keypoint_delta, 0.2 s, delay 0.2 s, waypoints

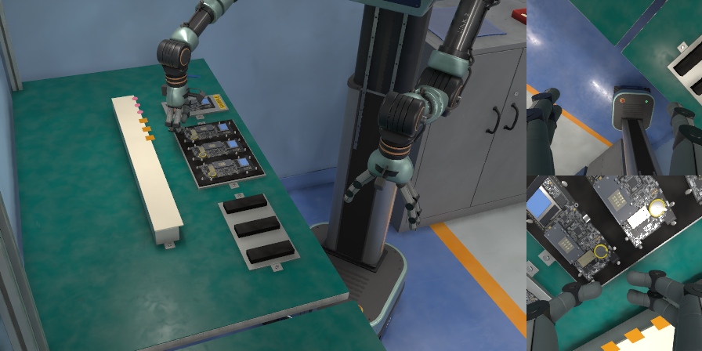R -205 949 1443, 3 100 2, -25 3 -97, 26, tips 0 -22 130, 12 21 131, -12 21 131. L 279 801 929, 0 100 0, -87 0 50, 126, tips 0 75 145, 12 -74 147, -12 -74 147. Base. Camera 1004, 2 61 79, 100 -4 0

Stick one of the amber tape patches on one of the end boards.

R428499461473502497520500497t500500500i500500500m500500500 L501501499499499500499499500 B501501500
